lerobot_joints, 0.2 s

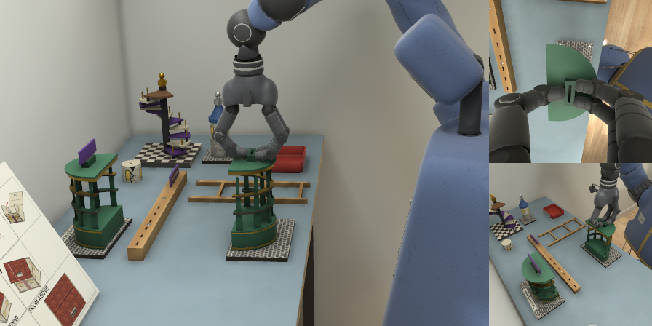R joints 146 16 -98 119 -67 51 -6, 468 85 987, -1 0 -100, -91 -42 1, 11, tips 0 -19 158, 15 15 160, -15 15 160. Torso joints 333. Base. Camera -379 1403 1543, 52 -79 -34, -84 -54 -4
{"j1.pos": 145.8, "j2.pos": 16.2, "j3.pos": -98.2, "j4.pos": 118.6, "j5.pos": -67.0, "j6.pos": 50.7, "j7.pos": -5.6, "grip.pos": 7, "thumb_x.pos": 0.0, "thumb_y.pos": -18.7, "thumb_z.pos": 158.1, "index_x.pos": 15.2, "index_y.pos": 14.9, "index_z.pos": 159.9, "middle_x.pos": -15.2, "middle_y.pos": 14.8, "middle_z.pos": 159.8, "t1.pos": 332.6, "forward.pos": 0.0, "left.pos": 0.0, "turn_left.pos": 0.0}

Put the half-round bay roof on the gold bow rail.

{"j1.pos": 145.2, "j2.pos": 16.0, "j3.pos": -98.2, "j4.pos": 118.9, "j5.pos": -66.8, "j6.pos": 50.3, "j7.pos": -5.3, "grip.pos": 0, "thumb_x.pos": 0.0, "thumb_y.pos": -12.4, "thumb_z.pos": 154.7, "index_x.pos": 15.2, "index_y.pos": 9.8, "index_z.pos": 157.6, "middle_x.pos": -15.2, "middle_y.pos": 9.0, "middle_z.pos": 157.2, "t1.pos": 332.7, "forward.pos": 0.0, "left.pos": 0.0, "turn_left.pos": 0.0}
